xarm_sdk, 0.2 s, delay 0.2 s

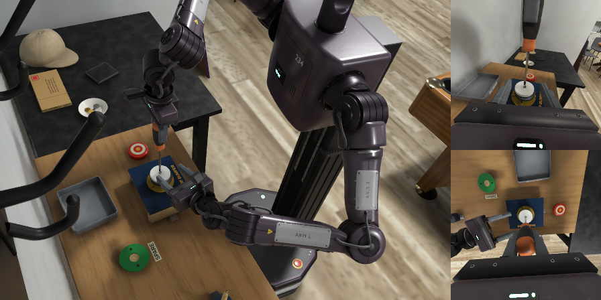R 504 33 279, 0 0 -100, 16 -99 0, 29. L 487 84 160, 30 -91 -27, -95 -31 0, 60. Base. Camera 681 708 1047, -32 -57 -76, -93 36 12
right.set_servo_cartesian([504.4, 32.8, 279.1, 179.8, -0.1, 9.1])
right.set_gripper_position(223)
left.set_servo_cartesian([486.9, 84.2, 160.0, 179.3, -74.2, -71.2])
left.set_gripper_position(465)
base.move(0.0, 0.0, 0.0)

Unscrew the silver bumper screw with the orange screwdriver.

right.set_servo_cartesian([504.1, 33.0, 278.9, 180.1, 0.3, -45.8])
right.set_gripper_position(2)
left.set_servo_cartesian([486.7, 84.4, 160.1, 179.5, -74.2, -71.4])
